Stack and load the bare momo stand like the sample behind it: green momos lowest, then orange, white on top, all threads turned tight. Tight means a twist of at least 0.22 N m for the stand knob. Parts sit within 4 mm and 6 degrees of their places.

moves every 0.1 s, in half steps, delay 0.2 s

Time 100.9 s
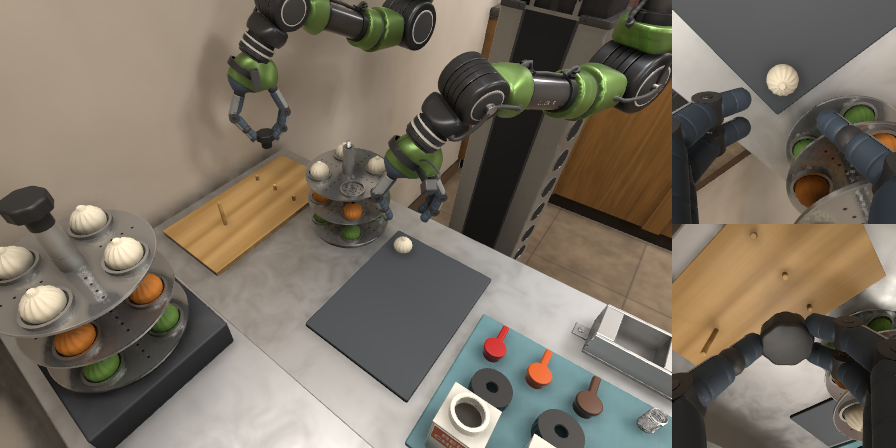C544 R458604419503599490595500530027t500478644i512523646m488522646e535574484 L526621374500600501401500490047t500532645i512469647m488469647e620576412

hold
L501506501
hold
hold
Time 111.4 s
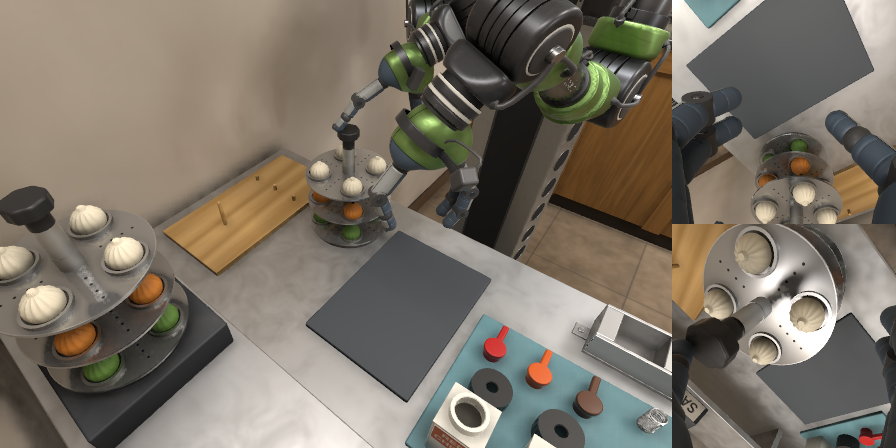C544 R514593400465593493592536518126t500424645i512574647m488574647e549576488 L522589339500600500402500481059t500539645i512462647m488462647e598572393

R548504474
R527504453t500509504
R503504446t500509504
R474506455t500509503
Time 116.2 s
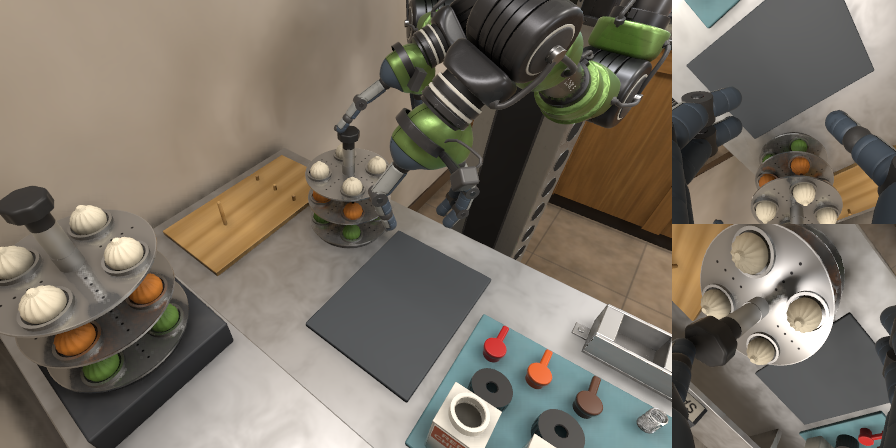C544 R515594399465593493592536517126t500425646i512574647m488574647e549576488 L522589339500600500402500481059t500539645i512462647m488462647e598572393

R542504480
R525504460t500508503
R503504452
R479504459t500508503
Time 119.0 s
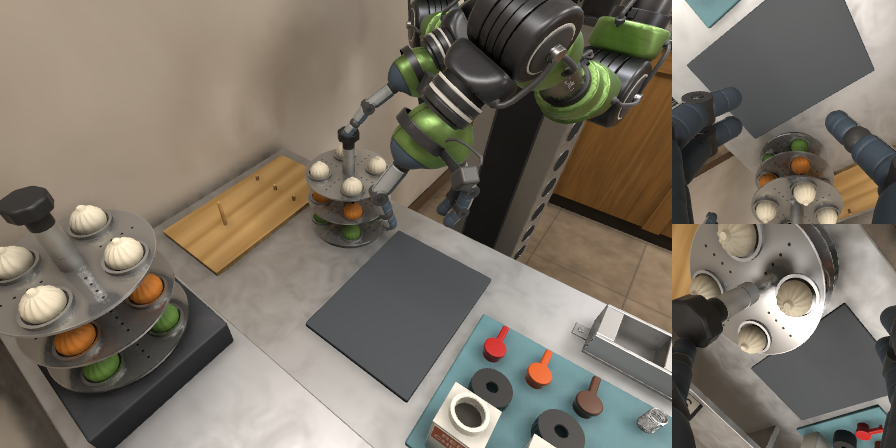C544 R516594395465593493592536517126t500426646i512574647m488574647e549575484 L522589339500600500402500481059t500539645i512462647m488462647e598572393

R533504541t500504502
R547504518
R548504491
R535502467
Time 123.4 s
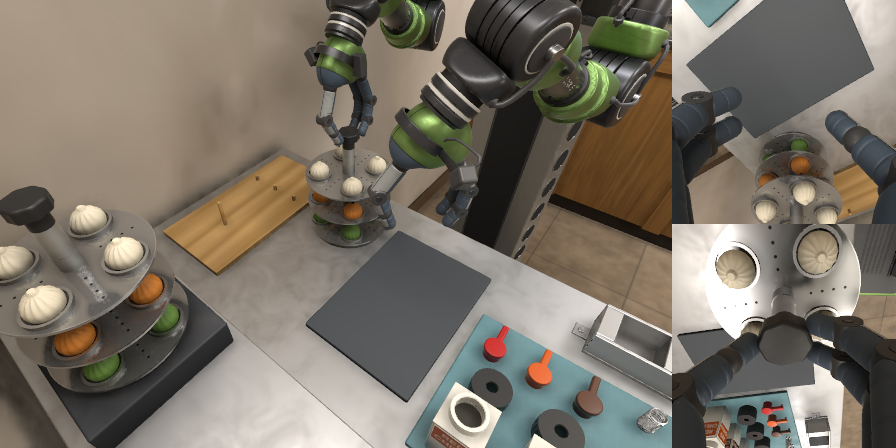C544 R500590396508599493569500573031t500475646i512524647m488522647e542575481 L522589340500600500402500481059t500539645i512462647m488462647e598572393

R501506501500544500500t500523491i500484495m500484495
R503506503500548500500
R503504503500548500500t500521492
R503504503500548500500
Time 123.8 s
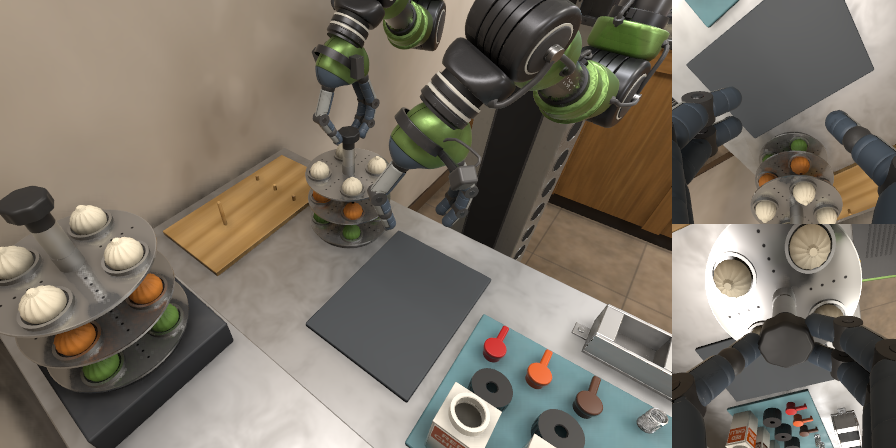C544 R500591395506599491582500557028t500477645i512522646m488522646e542575481 L522589340500600500402500481059t500539645i512462647m488462647e598572393

R503504503500548500500
R503504503501548501500
R503504503501548501500
R503504503500550500500
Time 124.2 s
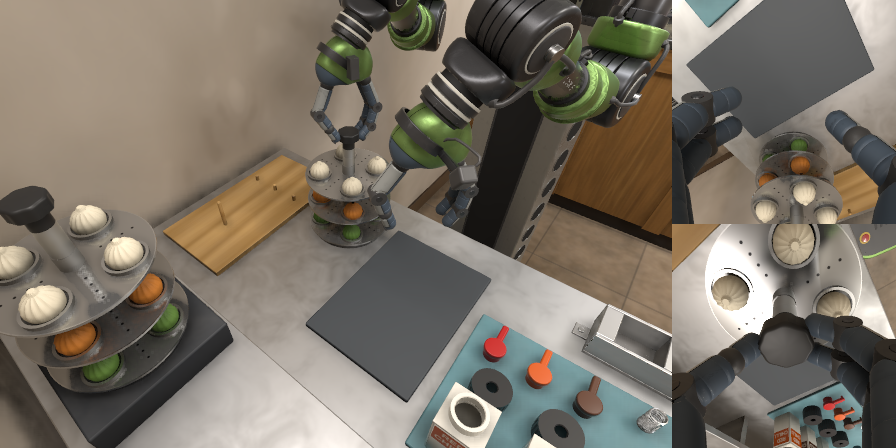C544 R500591396504599490595500532028t500477645i512522646m488522646e542574479 L522589340500600500402500481059t500539645i512462647m488462647e598572393

R503504503500550500500
R503504503500548500500
R503504503500548500500
R504504501500548500500
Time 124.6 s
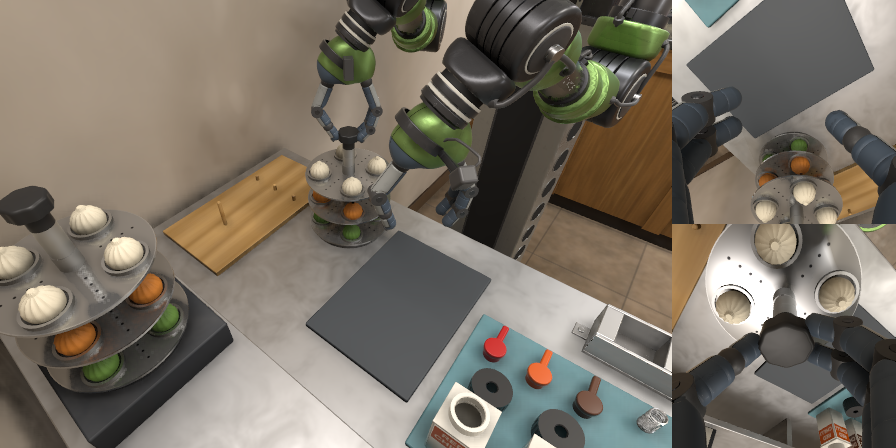C544 R500591396501599489600500504028t500477645i512522646m488522646e542574476 L522589340500600500402500481059t500539645i512462647m488462647e598572393

R504504501500548500500
R504504501501540501500
R503504503501526501500
hold
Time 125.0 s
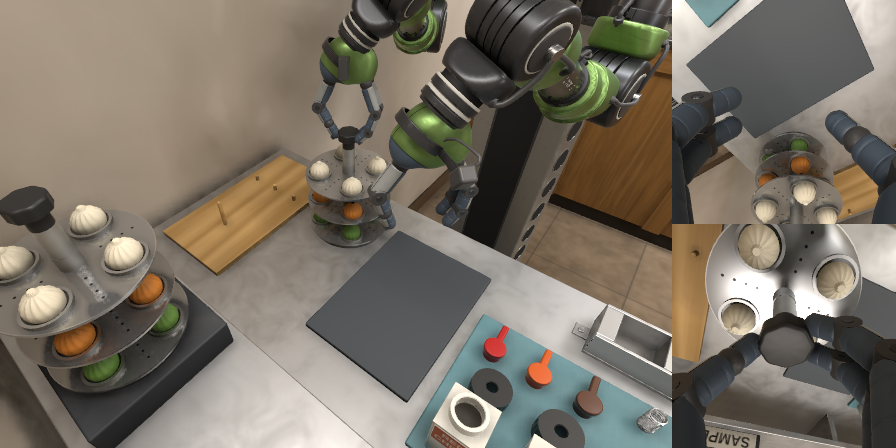C544 R500591396497599489597500476028t500477645i512522646m488522646e542573473 L522589340500600500402500481059t500539645i512462647m488462647e598572393

hold
hold
R503502503t500516494i500488496m500488496
R501500501501498499500t500505498i500496499m500496499
R501500501500486500500t500499500i500501500m500501500
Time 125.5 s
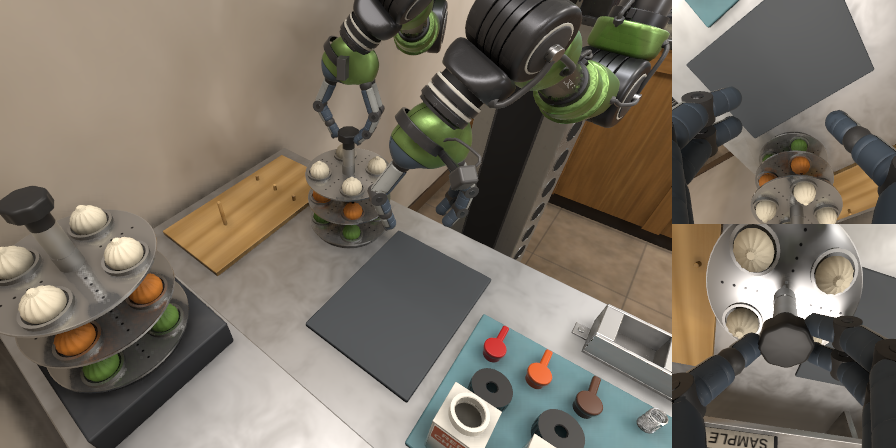C544 R500591396496599490595500469028t500477645i512522646m488522646e541572471 L522589340500600500402500481059t500539645i512462647m488462647e598572393

R501502501500472500500t500498500i500502500m500502500
R501498501500460500500t500497500i500503500m500503500
R501494501500456500500t500496500i500504500m500504500
R501488501500454500500t500491500i500508500m500509500
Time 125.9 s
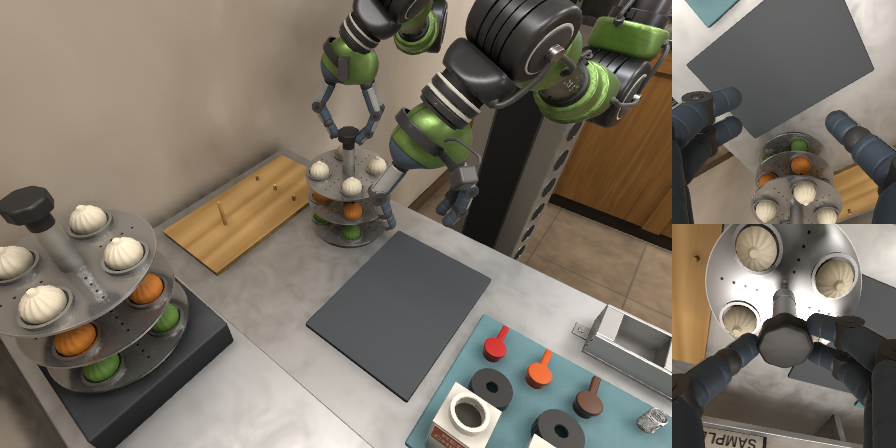C544 R500591396498599490598500478032t500474645i512524646m488524646e542573472 L522589340500600500402500481059t500539645i512462647m488462647e598572393

R500486503499454501500
R500488503499454501500t500495500
R500490503499456501500i500503500
R501494501500456500500
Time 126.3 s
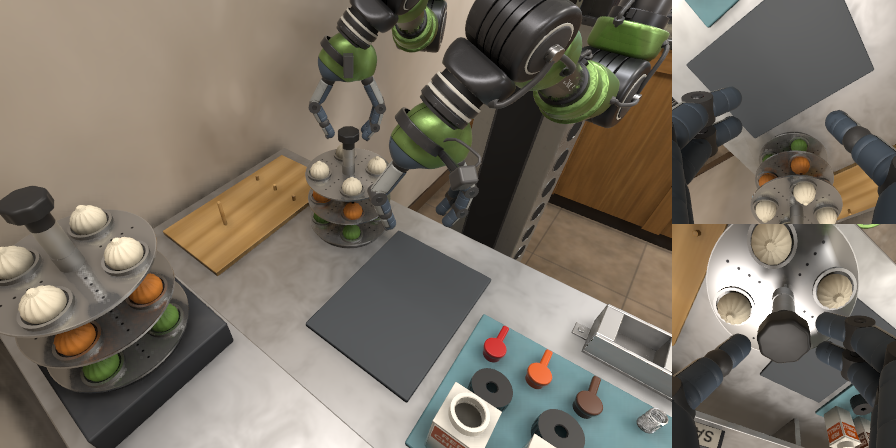C544 R500589396500599490600500505047t500467645i512531646m488531646e542573475 L522589340500600500402500481059t500539645i512462647m488462647e598572393

R499496501500456500500
R500498500500456500500
R501498501499454499500
R501498501499454499500
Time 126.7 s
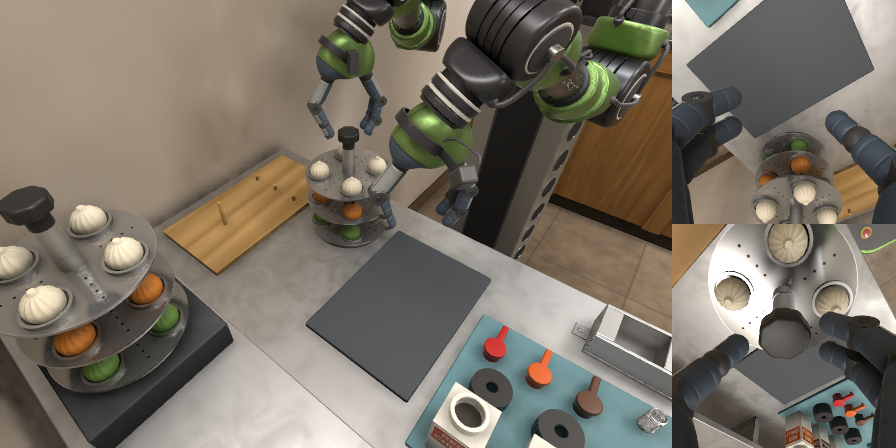C544 R500589396503600491595500531050t500466645i512533646m488533646e542574477 L522589340500600500402500481059t500539645i512462647m488462647e598572393

R500498503499458501500
R500500503499470501500
R500500503
hold
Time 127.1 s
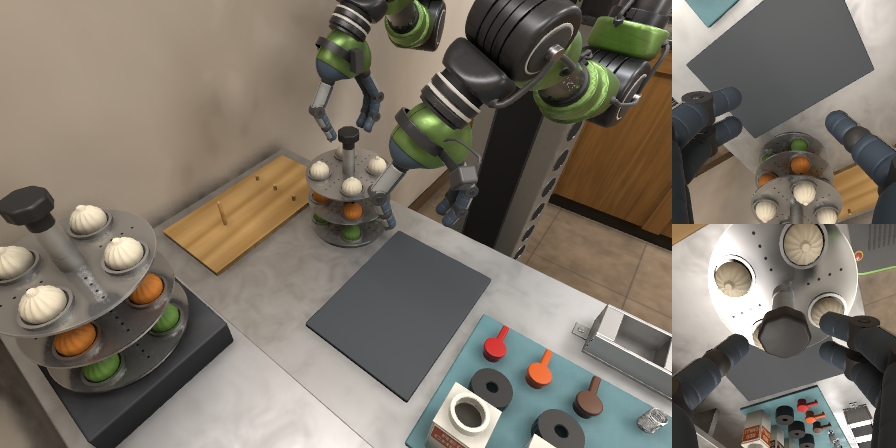C544 R500588396505599491584500555050t500466645i512533646m488533646e542574479 L522589340500600500402500481059t500539645i512462647m488462647e598572393

hold
hold
R501504501t500504500i500496500m500495500
R501508501
R501510501t500504500i500496500
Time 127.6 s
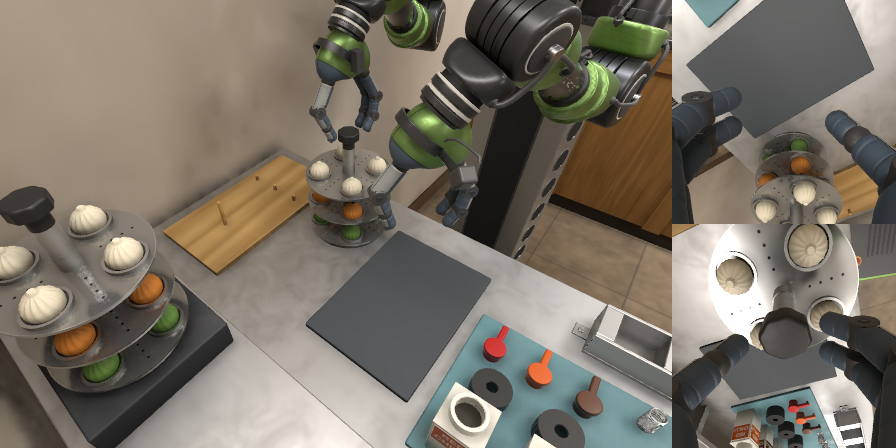C544 R500589396506599491581500558050t500466645i512533646m488533646e542575480 L522589340500600500402500481059t500539645i512462647m488462647e598572393

R501508501t500504500i500496500m500495500
R501506501t500504500i500496500m500495500
Rt500504500i500496500m500495500
Rt500504500i500496500m500495500
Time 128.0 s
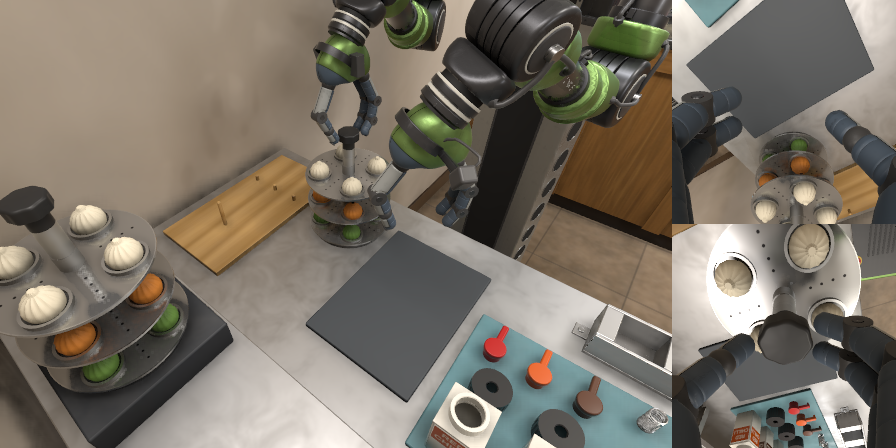C544 R500590395506599491581500558040t500471645i512528646m488527646e542575481 L522589340500600500402500481059t500539645i512462647m488462647e598572393

R501500504500502500500t500504500i500496500m500495500
R501502504500514500500t500504500i500496500m500495500
R500502503500528500500t500499500i500496500m500501500
R501504501500538500500t500503499i500498499m500497499
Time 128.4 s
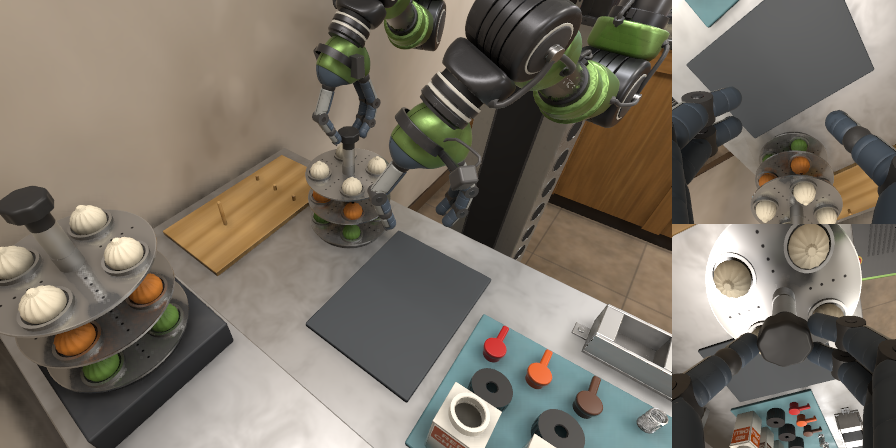C544 R500591396506599491582500557032t500475645i512524646m488523647e542575481 L522589340500600500402500481059t500539645i512462647m488462647e598572393

R501504501500540500500t500511496i500493498m500491497
R501504501500542500500t500520493i500488496m500484495
R501502501500542500500i500487496m500484495
R503502503500542500500t500520493i500486496m500483495
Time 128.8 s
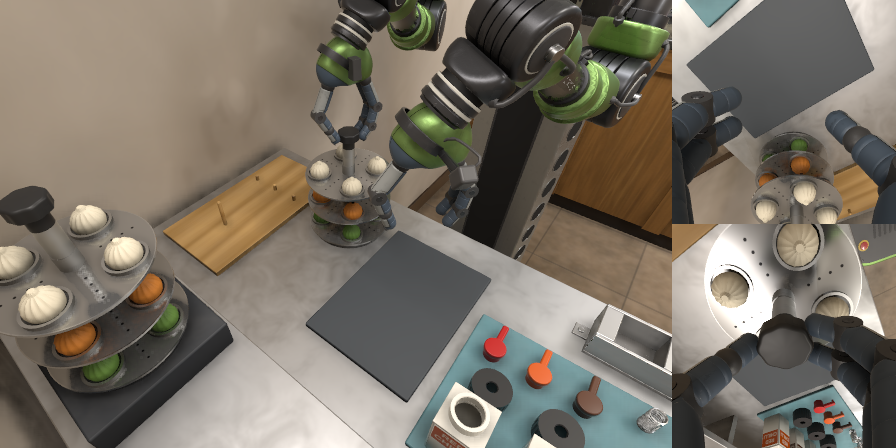C544 R500591396504599490591500542030t500475645i512523646m488522646e543575480 L522589340500600500402500481059t500539645i512462647m488462647e598572393

R503500503500542500500
R503500503500542500500m500483494
R503500503500542500500
R503502503500542500500
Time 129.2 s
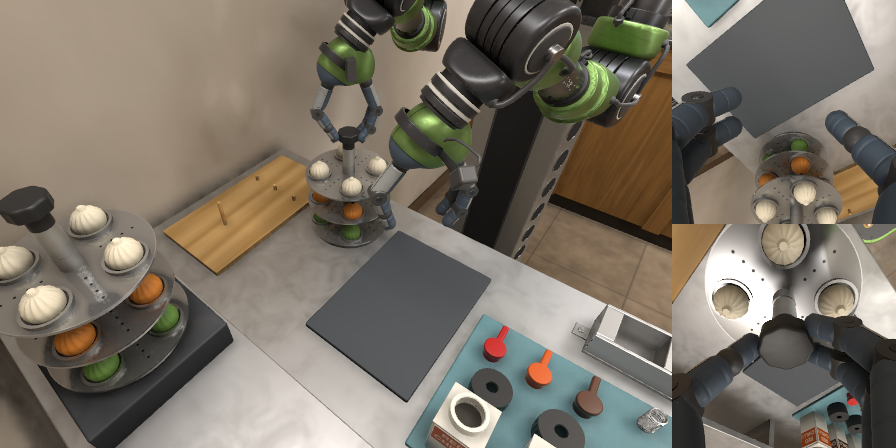C544 R500591396502599489598500518028t500477644i512522646m488522646e542574478 L522589340500600500402500481059t500539645i512462647m488462647e598572393

R503500503500544500500
R501500501500544500500
R501500501500540500500
R501500501500528500500
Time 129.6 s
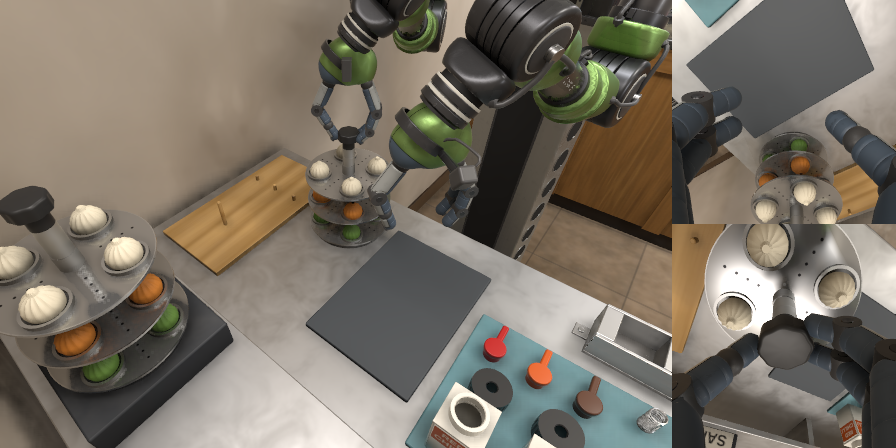C544 R500591396499599489600500490028t500476644i512522646m488521646e542573475 L522589340500600500402500481059t500539645i512462647m488462647e598572393

hold
hold
hold
hold
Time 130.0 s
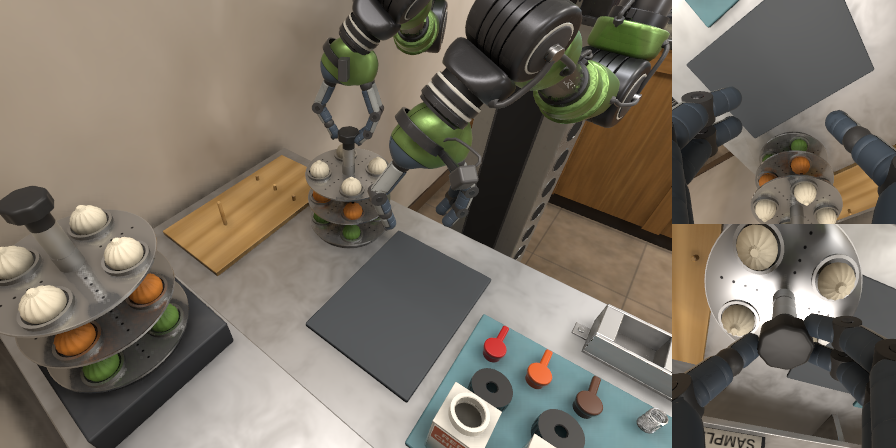C544 R500591396498599490597500476028t500477644i512522646m488522646e542573472 L522589340500600500402500481059t500539645i512462647m488462647e598572393

R501498501500502500500t500510497i500493498m500491497
R501496501500500500500t500499500i500499500m500499500
R501496501500488500500t500498500i500501500m500501500
R501496501500472500500t500498500i500503500m500503500
R501492501500462500500t500497500i500504500m500504500
R500486503500458500500t500493500i500509500m500510500
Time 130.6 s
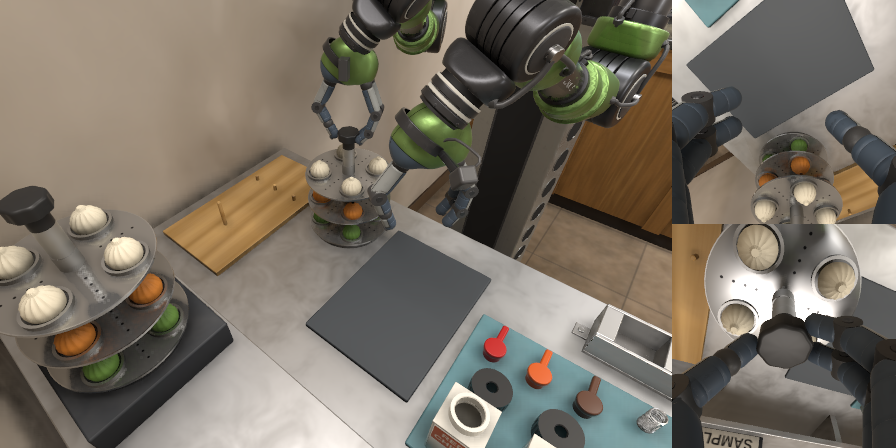C544 R500591396498599490598500479032t500474645i512523646m488523647e542573472 L522589340500600500402500481059t500539645i512462647m488462647e598572393

R500484503499456501500t500492500
R500486503499456501500t500495501
R501492501499456501500
R499496501500456500500
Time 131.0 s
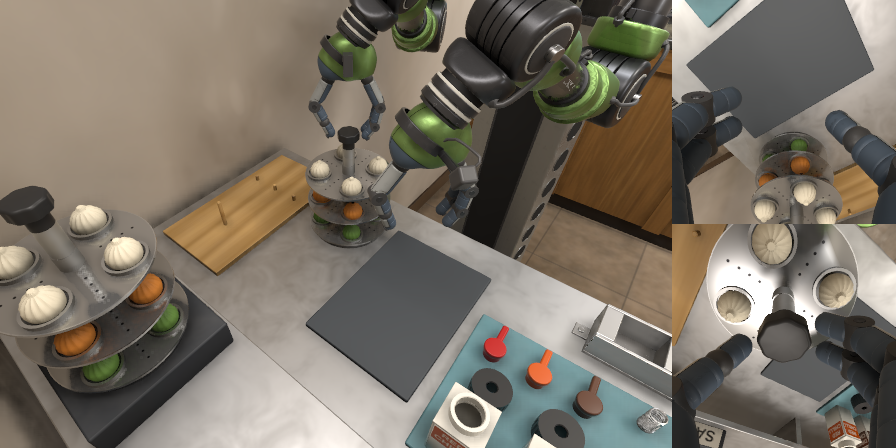C544 R500589396501599490600500504047t500467645i512531646m488531647e542573475 L522589340500600500402500481059t500539645i512462647m488462647e598572393

R499498501500456500500
R500498503500458500500
R501498501500470500500
hold
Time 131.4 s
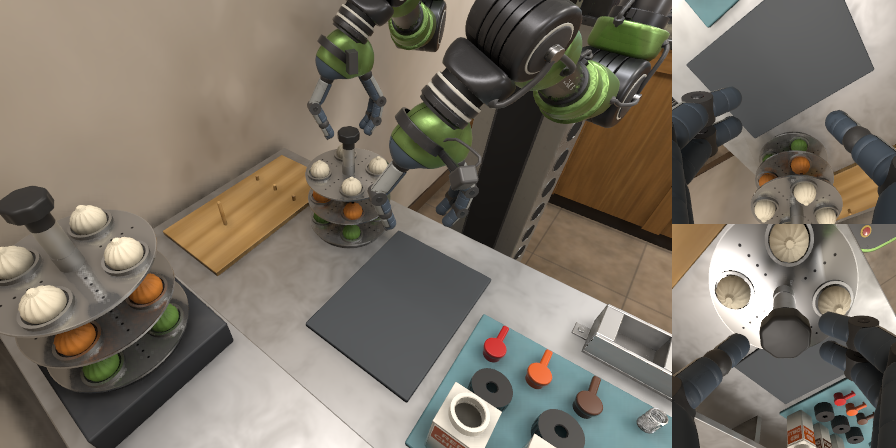C544 R500589396503599490595500530049t500466646i512532646m488533647e542574477 L522589340500600500402500481059t500539645i512462647m488462647e598572393

Rt500499500
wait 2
R503504503t500505500i500496501m500495500
R501510504
R501512504t500505500i500496500m500495500
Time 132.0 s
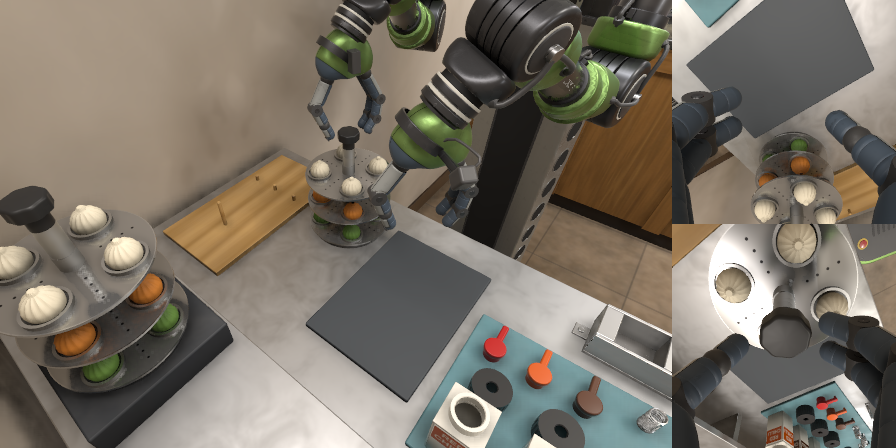C544 R500588396504599491592500540050t500466646i512532646m488533647e542574478 L522589340500600500402500481059t500539645i512462647m488462647e598572393

R500510503t500505500i500495500m500495500
R501506501t500505500i500495500m500495500
R501504501t500505500i500495500m500495500
Rt500505500i500495500m500495500
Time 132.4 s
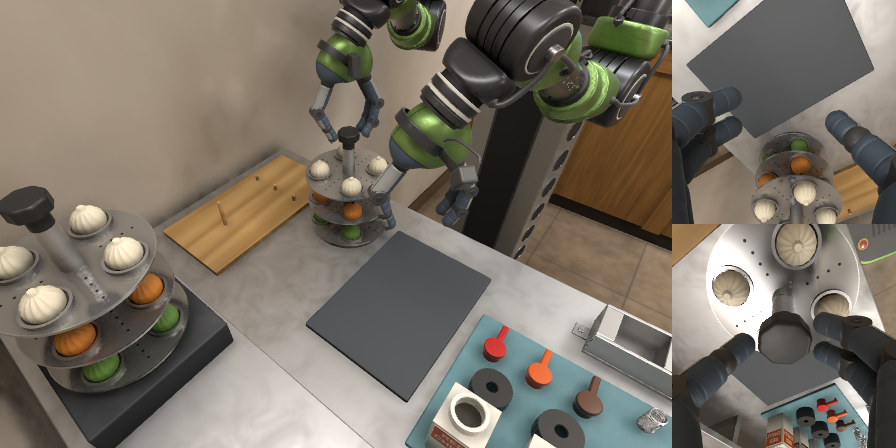C544 R500590396504599491592500539040t500471646i512528647m488528647e542574479 L522589340500600500402500481059t500539645i512462647m488462647e598572393

R501500501500502500500t500501500i500495500m500495500
R503502503500512500500i500498500m500495500
R503502503499524501500t500506498i500497499m500497499
R501504501499534501500t500515495i500491497m500492497
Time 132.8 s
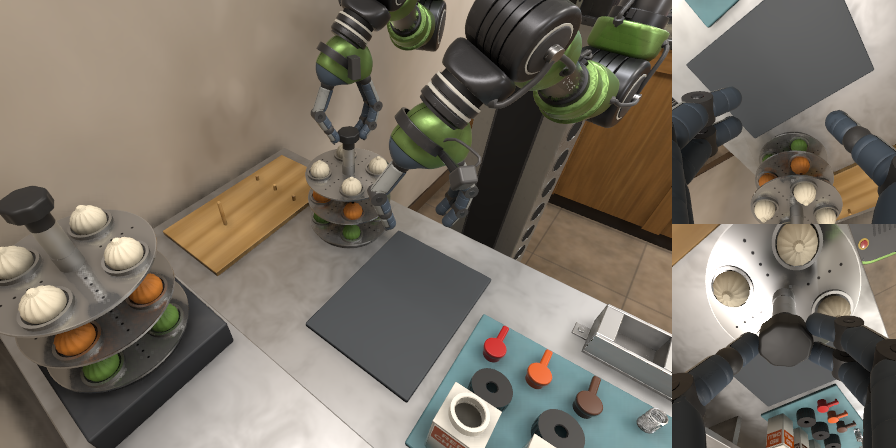C544 R500591396504599491592500539031t500475646i512523647m488523647e542574479 L522589340500600500402500481059t500539645i512462647m488462647e598572393

R501504501500536500500t500523491i500486495m500486495
R501504501500538500500t500523491i500485495m500484494
R503502503500538500500
R503502503500538500500t500521492
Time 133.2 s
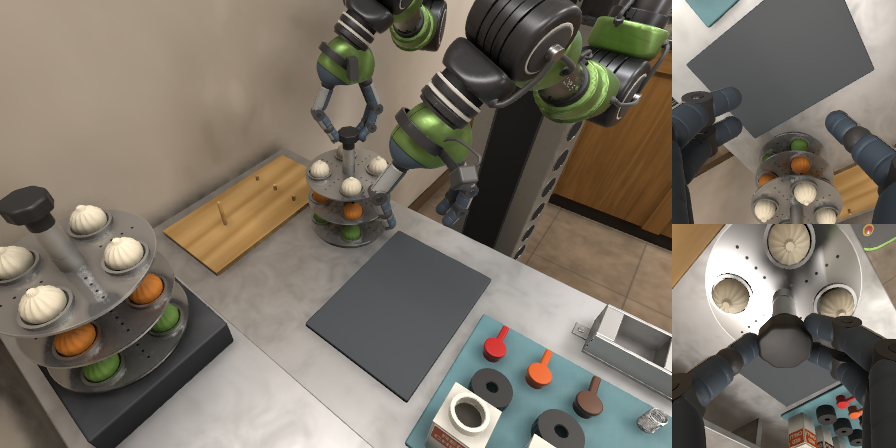C544 R500591396502599490597500524028t500476645i512522646m488522646e543574478 L522589340500600500402500481059t500539645i512462647m488462647e598572393

R503502503500536500500
R503502503500526500500
hold
hold
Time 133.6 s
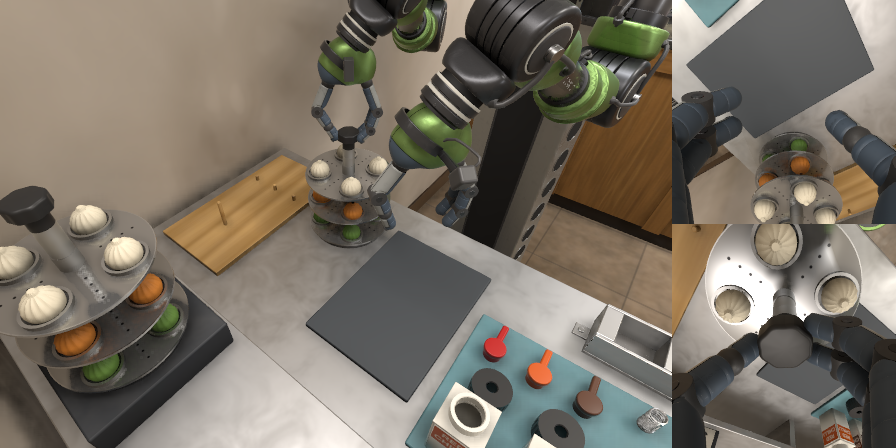C544 R500591396500599489600500503028t500477645i512522646m488522646e542574476 L522589340500600500402500481059t500539645i512462647m488462647e598572393

R501502501500504500500
hold
hold
R501500501t500511497i500492498m500492498
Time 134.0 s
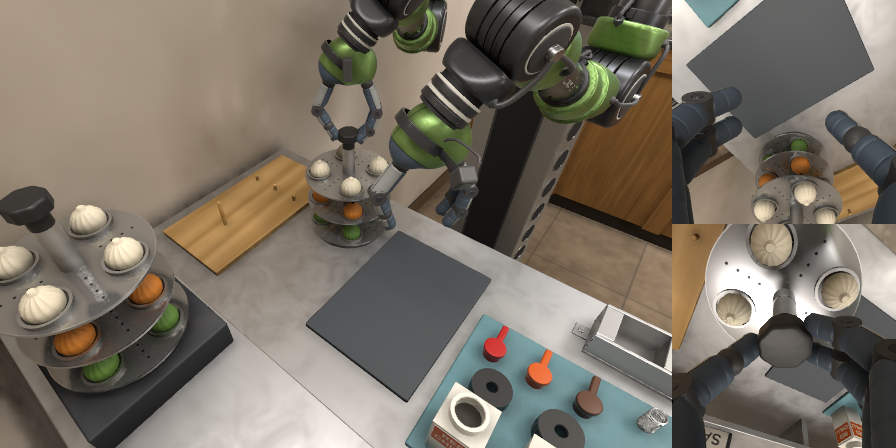C544 R500591396499599489600500497028t500477645i512522646m488522646e542573475 L522589340500600500402500481059t500539645i512462647m488462647e598572393

R501496501t500501500i500499500m500500501
R503484503t500498500i500501500m500502500
R499470504t500497500i500503500m500503500
R483444511t500497500i500504500m500503500
R460426520t500492500i500508500m500508500
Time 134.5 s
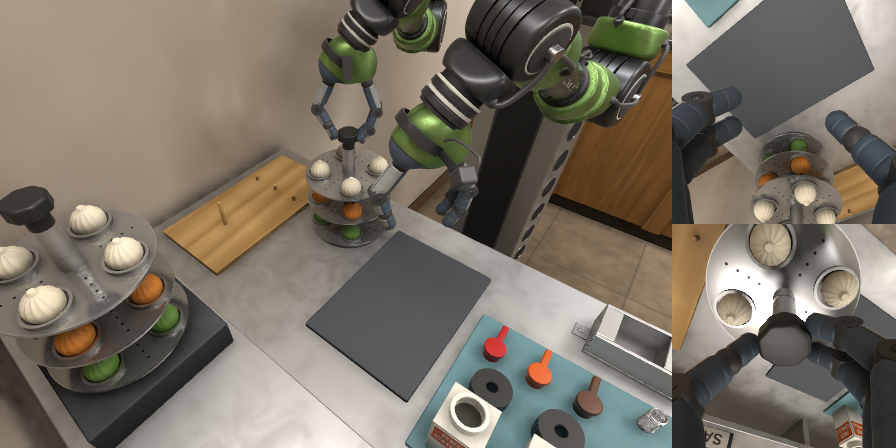C544 R500590396499599490600500496032t500475645i512523646m488523647e542573475 L522589340500600500402500481059t500539645i512462647m488462647e598572393

R429432534496496499500t500486500i500515500m500515500
R401448546493492499500
R383470556489488500500t500491500m500510500
R377484558487486501500
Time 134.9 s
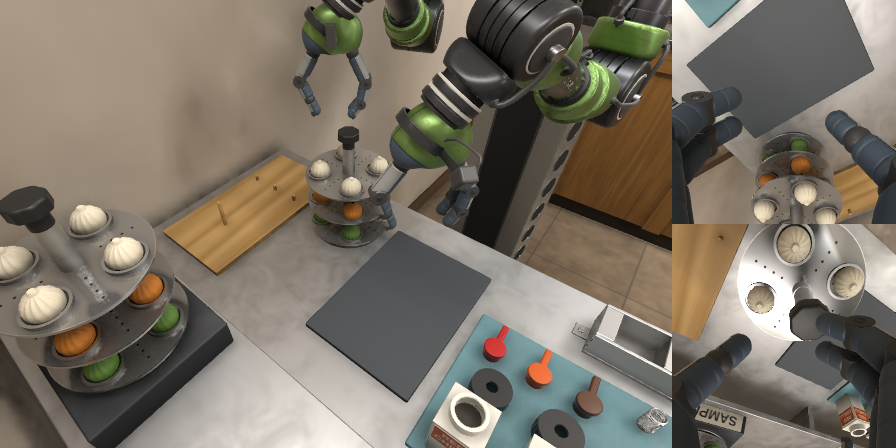C544 R492579399500599488600500497051t500465645i512533646m488533647e539572471 L522589340500600500402500481059t500539645i512462647m488462647e598572393

R381492557487486501500
R394496553490486501500
R428498536493492501500
R465498519496496501500
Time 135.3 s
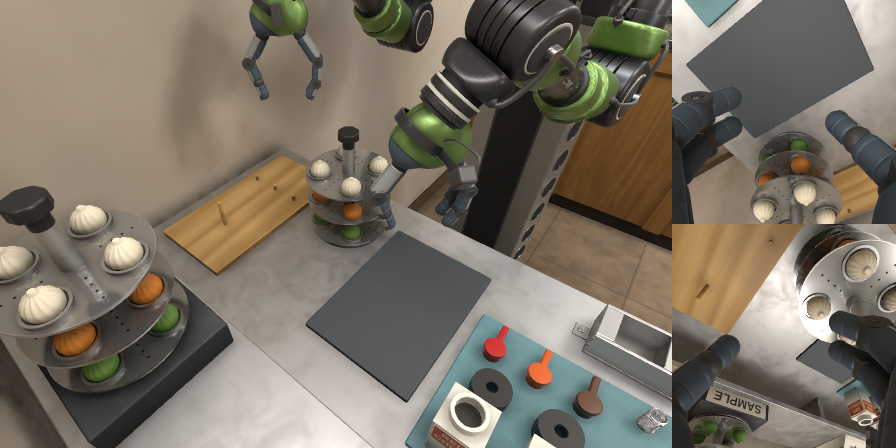C544 R472576409502598481600499505063t500459645i512539646m488539647e533572474 L522589340500600500402500481059t500539645i512462647m488462647e598572393

hold
hold
hold
hold
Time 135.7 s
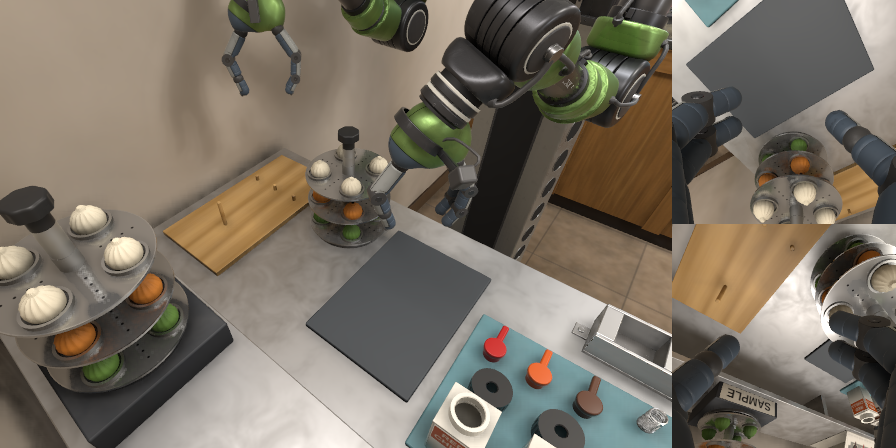C544 R465576412502598479600500508063t500459645i512539646m488540647e530572476 L522589340500600500402500481059t500539645i512462647m488462647e598572393

hold
hold
hold
hold
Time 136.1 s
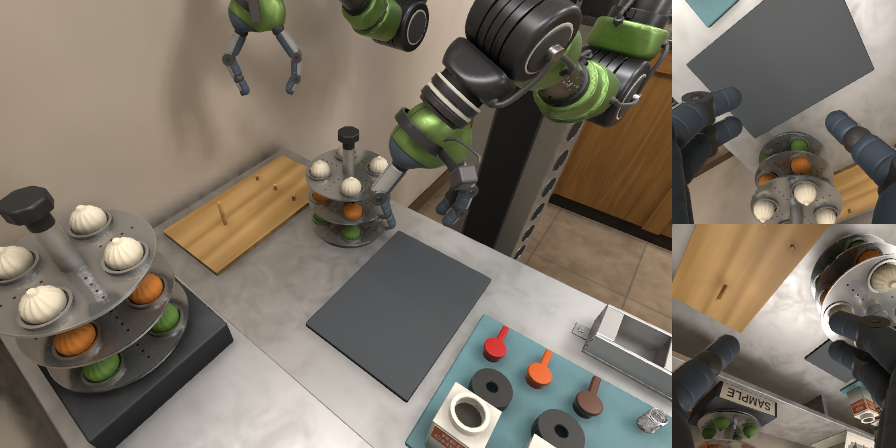C544 R465576412502598479600500508063t500459645i512539646m488540647e530572476 L522589340500600500402500481059t500539645i512462647m488462647e598572393

hold
hold
hold
hold
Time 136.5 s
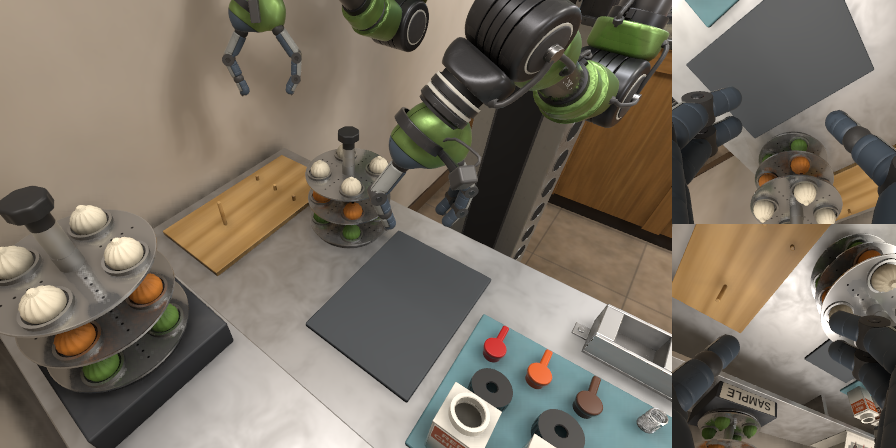C544 R465576412502598479600500508063t500459645i512539646m488540647e530572476 L522589340500600500402500481059t500539645i512462647m488462647e598572393

done
